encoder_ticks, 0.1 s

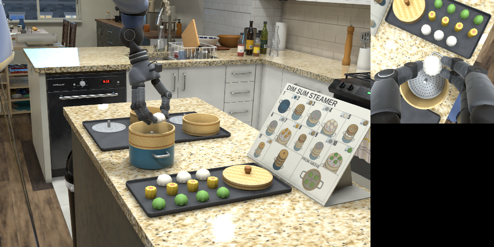R joints 105 46 -122 125 -77 -23 -46, 675 -332 187, 29 -25 -92, -81 -57 -10, 37, tips 0 -31 177, 15 28 178, -15 29 178. Torso joints 917. Base. Camera 502 -1705 583, 18 94 -29, 98 -18 3
3246,2569,656,3466,1169,1784,1520,37,0,-31,177,15,28,178,-15,29,178,917,0,0,2048

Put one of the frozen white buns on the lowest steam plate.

3246,2488,634,3457,1159,1760,1517,22,0,-26,175,15,25,177,-15,26,177,917,0,0,2048
